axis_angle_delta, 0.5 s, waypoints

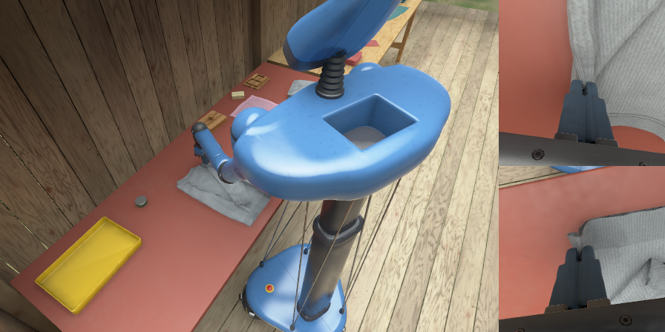R 301 25 853, 1 1 -100, -45 90 1, 4. L 629 191 854, 3 -2 -100, -51 86 -3, 3. Base. Camera -513 572 2055, 60 -34 -73, -52 -85 -3

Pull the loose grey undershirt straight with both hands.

right position: -1.5 2.9 -0.1; rotation: 0.98 0.18 0.01 2.9; gripper: 0.0
left position: -1.6 3.2 0.0; rotation: -0.71 -0.49 -0.51 6.8; gripper: 0.6
base: 0.0 0.0 0.0
